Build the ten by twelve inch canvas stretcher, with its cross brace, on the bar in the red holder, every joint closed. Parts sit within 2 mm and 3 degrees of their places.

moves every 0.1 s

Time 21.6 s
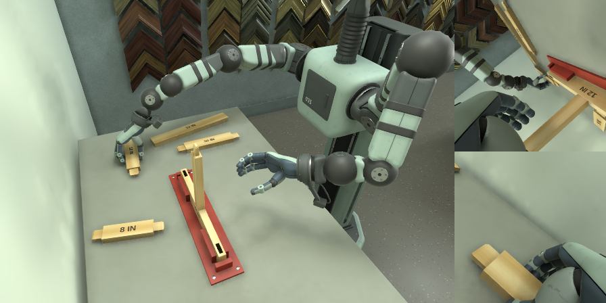C539 R426654429509596475407500464035t513515604i518563605m503563605r490562602e501595493 L513619374411527463537496407057t512496604i517426605m504426605r490426602e591550384

R502498502
R502493502
R501486502
R501475501
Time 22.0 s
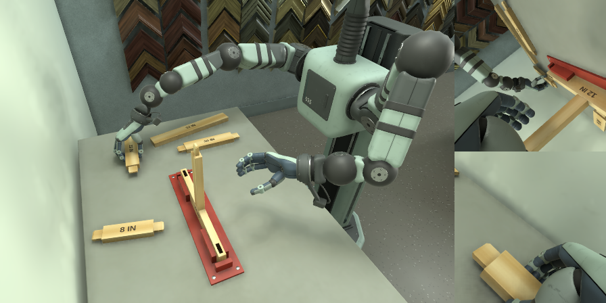C539 R426650429510596475407500464035t514515605i517562605m503562605r489562602e501594493 L513619374411527463537496407057t512496604i517426605m504426605r490426602e591550384

R502468501500499502500
R503467501502496505500
R506470500504494508500
R514473496505491511500
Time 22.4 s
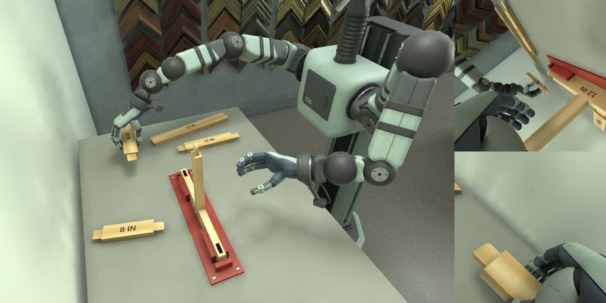C539 R427639429504598478409495459035t514515605i517562605m503562605r489562602e503585495 L513619374411527463537496407057t512496604i517426605m504426605r490426602e591549384

R521476493506490513500t500526493
R526481491507489514500
R527486489507489514500
R527489488506489514500
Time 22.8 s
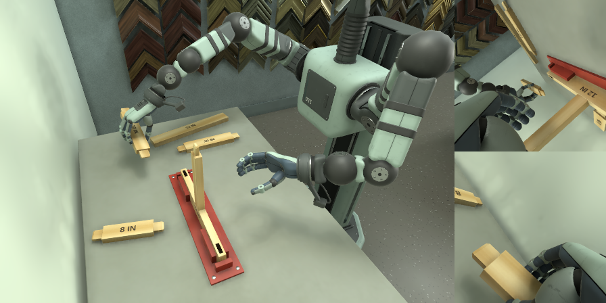C539 R437630425484598488420480443035t513515605i517562605m503562605r489562602e508572499 L513619374411527463537496407057t512496604i517426605m504426605r490426602e591550384

R527491489506488514500
R526492491507488514500
R525493491507489514500
R523493491507489514500
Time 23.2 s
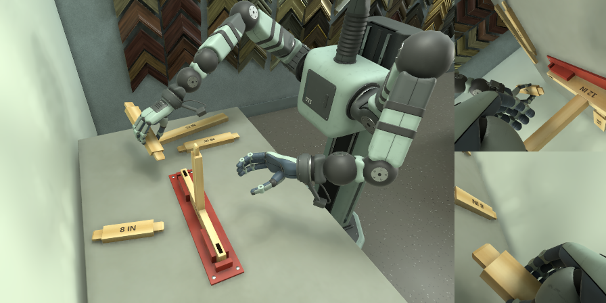C539 R447627420466594492437471428035t513515605i517562605m503562605r489562602e513564499 L513619374411527463537496407057t512496604i517426605m504426605r490426602e591550384

R523494491507489514500
R522494492506489513500
R521495493506489513500
R519495494506489514500
